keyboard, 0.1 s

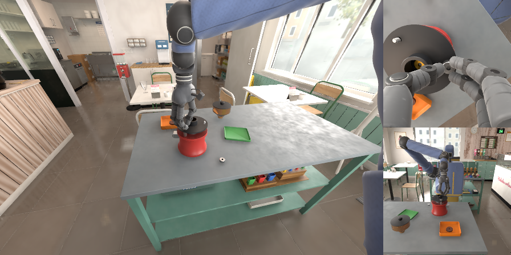R -29 307 480, -1 100 0, -62 0 -78, 7, tips 0 -16 176, 15 13 177, -15 14 178. Camera 1336, 0 57 82, 100 0 0

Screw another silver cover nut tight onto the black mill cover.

> e10 x7
